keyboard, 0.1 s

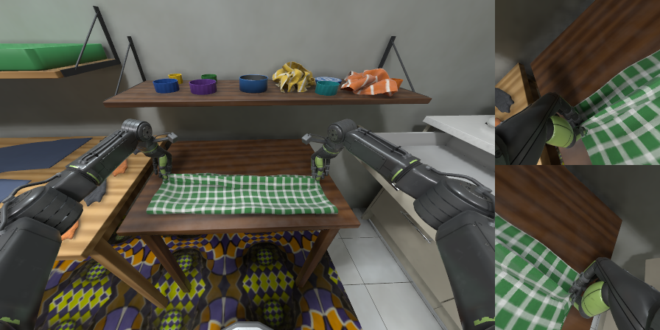R 281 457 501, 0 94 -35, 0 35 94, 0, tips 14 35 123, 21 47 124, 6 46 125, -13 47 121, -27 49 109. L -334 457 509, 1 94 -35, 1 -35 -94, 0, tips 16 -39 124, 21 -52 126, 4 -54 125, -12 -47 122, -28 -49 109. Base. Head 0 38. Camera 1244, 0 62 79, 100 0 0

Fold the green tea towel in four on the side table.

R> f2 L> f2
